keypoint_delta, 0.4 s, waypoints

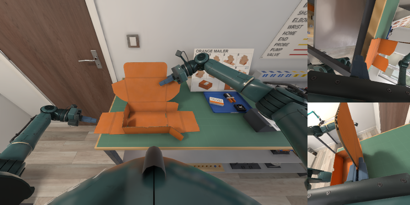R 41 303 449, -87 49 -9, -2 15 99, 3. L -354 508 356, 87 48 10, 48 -88 2, 0. Base. Head 0 45. Camera 1354, 0 71 71, 100 0 0

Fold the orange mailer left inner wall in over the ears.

R499516499502503500502502491 L531521501504489501506490501 B500500500
